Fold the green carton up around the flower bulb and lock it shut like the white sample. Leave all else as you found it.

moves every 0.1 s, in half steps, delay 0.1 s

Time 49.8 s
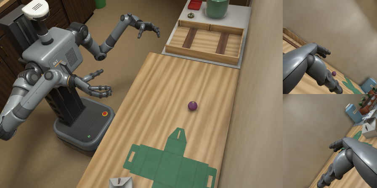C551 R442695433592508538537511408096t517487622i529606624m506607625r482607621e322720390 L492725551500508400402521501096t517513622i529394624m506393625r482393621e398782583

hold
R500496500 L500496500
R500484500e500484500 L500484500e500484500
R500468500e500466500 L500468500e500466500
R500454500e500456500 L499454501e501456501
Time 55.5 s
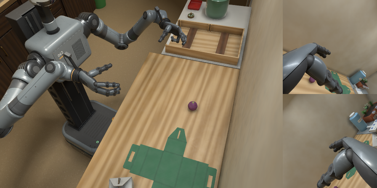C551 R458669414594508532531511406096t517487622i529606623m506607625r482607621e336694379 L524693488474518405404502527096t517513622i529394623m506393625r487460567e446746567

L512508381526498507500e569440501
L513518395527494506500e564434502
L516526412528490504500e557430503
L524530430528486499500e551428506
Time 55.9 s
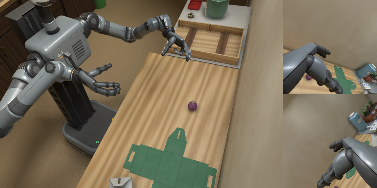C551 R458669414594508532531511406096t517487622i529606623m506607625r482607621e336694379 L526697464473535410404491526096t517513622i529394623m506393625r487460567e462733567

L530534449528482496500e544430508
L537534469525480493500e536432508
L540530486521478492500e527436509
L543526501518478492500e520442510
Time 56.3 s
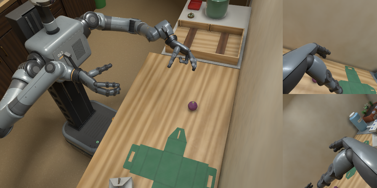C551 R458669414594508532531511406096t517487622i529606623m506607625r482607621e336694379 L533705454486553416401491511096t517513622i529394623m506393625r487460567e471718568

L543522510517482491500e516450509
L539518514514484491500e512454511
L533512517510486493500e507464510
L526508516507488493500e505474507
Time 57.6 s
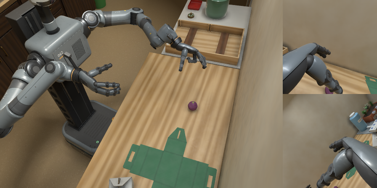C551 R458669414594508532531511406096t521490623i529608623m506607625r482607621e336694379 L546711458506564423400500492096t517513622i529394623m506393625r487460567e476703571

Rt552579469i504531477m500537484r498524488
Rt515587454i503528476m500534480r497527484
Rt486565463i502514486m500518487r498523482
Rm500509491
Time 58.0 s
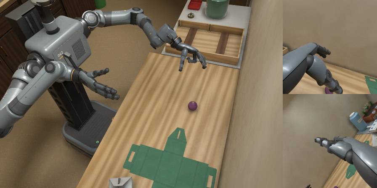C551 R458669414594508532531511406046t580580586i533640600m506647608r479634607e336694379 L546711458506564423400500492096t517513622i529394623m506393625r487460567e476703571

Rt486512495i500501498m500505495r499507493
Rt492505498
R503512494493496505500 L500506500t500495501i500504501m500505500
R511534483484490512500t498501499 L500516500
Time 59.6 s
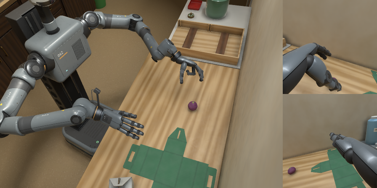C551 R472718392564567538563483424028t557603574i533643596m506653601r478645597e337693378 L546734457506564423400500492088t517505623i528401625m506401625r487460567e473714570

R524578468474486519500 L501540496
R524578468474486519500 L501538496
R524580468474484519500 L501538496
R524580471474484519500 L501538496
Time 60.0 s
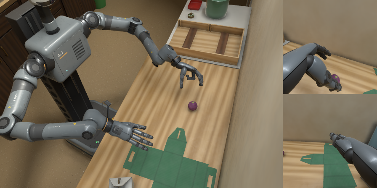C551 R477736385549582530574480436028t557603574i533643596m506653601r478645597e346698377 L546743457506564423400500492088t517505623i528401625m506401625r487460567e471718568

R524580471474486519500 L500538494
R523580472473486521500 L501538493501500499500
R522582474471486520500 L500538492e498512487
R522582474472486518500 L501538490e498512487
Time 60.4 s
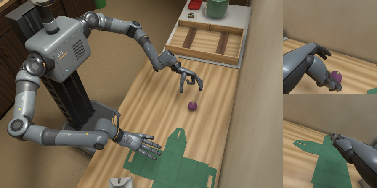C551 R482755378532593518584481449028t557603574i533643596m506653601r478645597e356703378 L547751455506564424400500493088t517505623i528401625m506401625r487460567e470723566

R516574480474484519500 L501532490e497514486
R511558488474484519500 L500526492e495514487
R507534495479490514500 L500516494e497510492
R501514499489496506500 Le498504496
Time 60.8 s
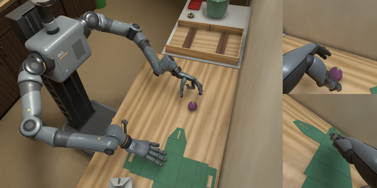C551 R484770374516599502591486462028t557603574i533643596m506653601r478645597e366707380 L547758453506564424400500493088t517505623i528401625m506401625r487460567e469725563

hold
hold
hold
R505508507
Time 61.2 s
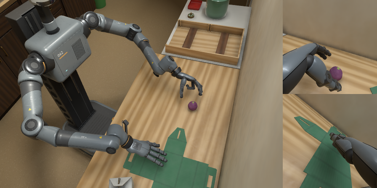C551 R484771374515599499592486463028t557603574i533643596m506653601r478645597e368707381 L547758453506564424400501492088t517505623i528401625m506401625r487460567e469726562

R514522521
R514534523
R506538511
R501538501
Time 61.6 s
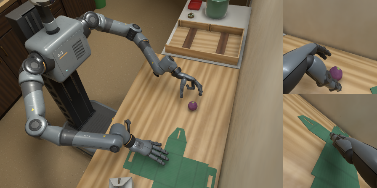C551 R487776377515599500592486463028t557603574i533643596m506653601r478645597e371709382 L547758453506564424400501492088t517505623i528401625m506401625r487460567e469726562

R500532500500498500500
R500522500
R499516501r500501499
Rr500501499
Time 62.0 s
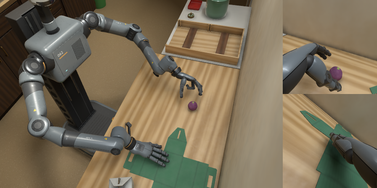C551 R487782377516599499592485464029t557603574i533643596m506655599r478645596e372712383 L546758453506564424400501492088t517505623i528401625m506401625r487460567e469726562

R500510500m500497504r500500499
R499510504r500499501
R496510516m500496505r500498502
R494512530m500497504r500498502
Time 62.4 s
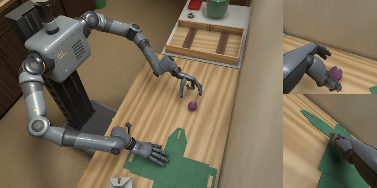C551 R487782378517599499592484464030t557603574i533643596m506656598r478646596e372712384 L546758453506564424400501493088t517505623i528401625m506401625r487460567e469726562

R492512539m500496504r500499501
R489514544503500506500m500496505r500498502
R489514550m500495505r500499500
R488514554i500499501m500493507r500497502
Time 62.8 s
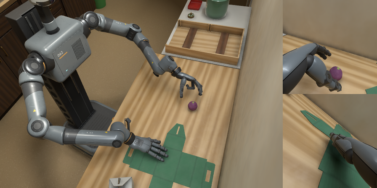C551 R486783385517598498591483463030t557603574i533643596m506656598r478645596e371713384 L546758453506564424400501493088t517505623i528401625m506401625r487460567e469726562

R488514557m500493508r500498500
R487514561m500494507r500497501
R487516564i500499501m500494507r500498499
R487514564m500492508r500500498
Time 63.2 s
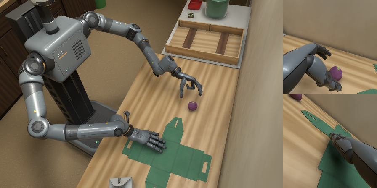C551 R484783397518598498591483463030t557603574i533643596m506656598r478645594e370715384 L546758453506564424400501492088t517505623i528401625m506401625r487460567e469726562

R487514564i500499502m500492509r500498502
R487514564i500498503
R487514564m500490512r500498504
R486514563i500499502
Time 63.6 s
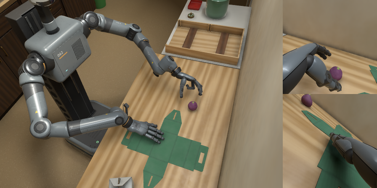C551 R483783410518598499591483463030t557603574i533644596m506656597r478645594e371718386 L546758453506564424400501492088t517505623i528401625m506401625r487460567e469726562

R486516560m500490511r500497504
R487516559i500499501m500489512
R487514556503498508500r500497504
R487516553m500488513r500497504
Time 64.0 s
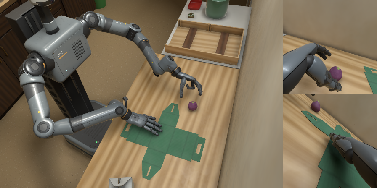C551 R481783421518598498591482463030t557603574i533643596m506656598r478645595e372721388 L546758453506564424400501492088t517505623i528401625m506401625r487460567e469726562

R488516549i500499501m500487513r500497504
R489514544i500498502r500498503
R490516537m500486514
R493516526r500496504
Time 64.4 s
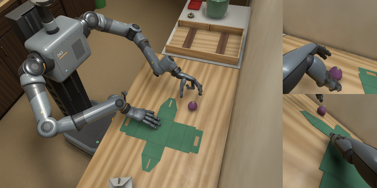C551 R480783430519598498591482463029t557603574i533642597m506655599r478645596e375723390 L546758453506564424400501492088t517505623i528401625m506401625r487460567e469726562

R494516516m500486514r500496505
hold
Rm500486514
Rm500485514
R495508506 L503510494t500493500i499505500m500506500
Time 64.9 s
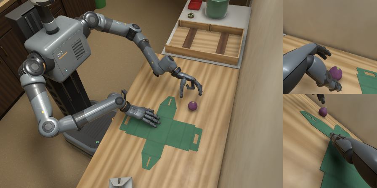C551 R480783432519598498591482463028t557603574i533642597m506654600r478645597e375724391 L546758453506564424400501492088t517505623i528401625m506401625r487460567e469726562

R495492506m500485515 L504526484t500488500i499511500m500511500
R497474492509502508500i500501499 L505536477t500487500i499511500m500512500
R502460474519510503500m500488511r500499500 L505538474t500488500i499511500m500512500
R508452453527516500500m500494505r500502497 L504534472t500487500i499511500m500512500
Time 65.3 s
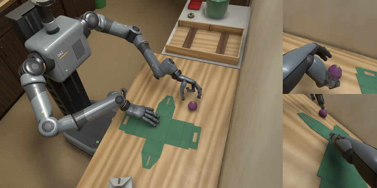C551 R479779433517598500591484462024t557603574i533642598m506646609r478642600e375722390 L547763450506564424400501493067t517495623i527411625m506411625r487460567e468728559

R513450433530518497500m500504497r500503497 L503532470t500488500i499511500m500512500
R516452417528518496500m500511490 L502528472501500501500t500499500i500500499m500501500
R517456410528518496500t501500500m500511489r500501499e470482483 L500522476t500498500i500500499m500501500r500500499
R520462410527518495500m500506493 L501516487t500495499i500501500m500501499r500500497
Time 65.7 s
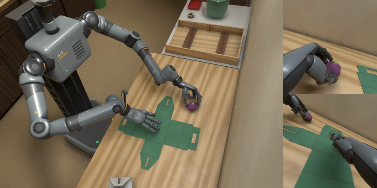C551 R482769420521596517585491448024t557603574i533642597m506646610r478644597e370717385 L548769444506564424400500493045t517483624i526422625m506422625r487460567e467732551

R520468410527518495500m500503496 Lt500492499i500505500m500504499
R520470410527518495500 Lt500491499i499507500m500505499r500500497
R520474407525518493500 Lt500490499m500505499r500500497
R518482419525518493500 Lr500500497
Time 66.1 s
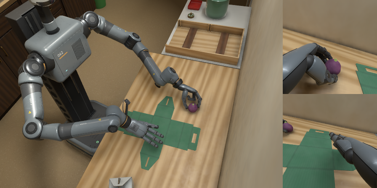C551 R486761400528590533577499436028t559603574i533642597m506652602r478644597e365714383 L548771442506565424400500493045t517483623i527420625m506423624r487460564e467732549

R513494436527518495500 Lr500500497
R510500460520514496500 Lt501490499r500500497
R504502484508508497500
Lr500499498
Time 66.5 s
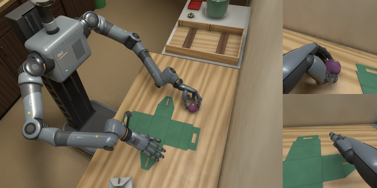C551 R489758386536582545569509428028t559603574i533643597m506652601r478644597e365715383 L548771442506565424400500493045t517483623i526421625m506423624r487460560e467732549

hold
L500504500
Lr500499499
hold
Rt509493503i499496505m500493507r500498502
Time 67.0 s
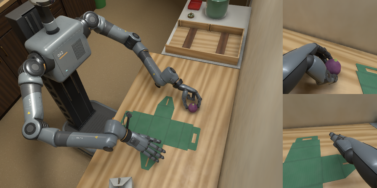C551 R489758386538581544568508427028t559603574i533643597m506652601r478644597e365715383 L548771442506565424400500493045t517483624i526421625m506423624r487458557e467732549

Rt522469519i498484515m500455524r502480515
Rt514439538i497475521m500410508r507429519
Rt481416544i497469520m500407469r508404485
Rt443415530m500442451r506427456
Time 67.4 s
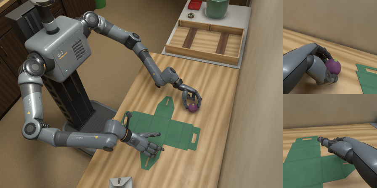C551 R489758386538581544568508427024t579561602i531623615m506579621r483593619e365715383 L548771442506565424400500493045t517483624i526421625m506423624r487458557e467732549

Rt449443512r502469456
Rt465470499m500497488
Rt485489497m500500496r500499493
Rr500500495
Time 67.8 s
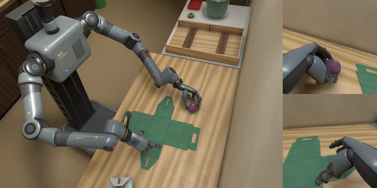C551 R489758386538581544568508427069t521490623i529606623m506544576r487540571e365715383 L548771442506565424400500493045t517483624i526421625m506423624r487458557e467732549

hold
Ri500499501
hold
R501502499t500504502i499490502 L499492499500502500500
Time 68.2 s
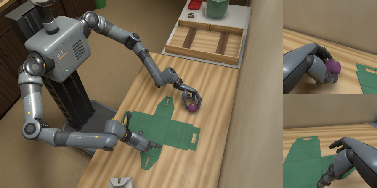C551 R489758386538581544568508427071t517487622i529606623m506544575r487541567e365715383 L548771442506565424400500493045t517483624i526421625m506423624r487458557e467732549

R501506499t500510502i499484502 L494464495500510500500
R501508499t500511501i499486499 L481438485500516500500
R500510497t500511500i499490494 L459426471500518500500e525458523
R500512497t500510495i500490487 L440434459500518500500e520466513
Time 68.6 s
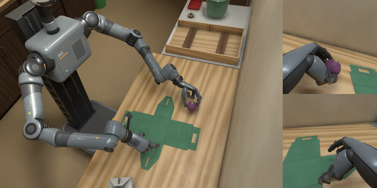C551 R489760385538581545568508427052t517498624i527589624m506544575r487541567e365715383 L544762440500565424400500501045t517483624i526421625m506423624r487458557e470729551

R500512497497502500500t500512488i499490486 L429448451500518500500e511480502
R501512496t500512485i500497493 L421466444499518501500e507492493
R501512496t500507492i500501500 L420480442499518501500
R501512496t500501502i500496498m500500499r500500499 L417492443500518500500
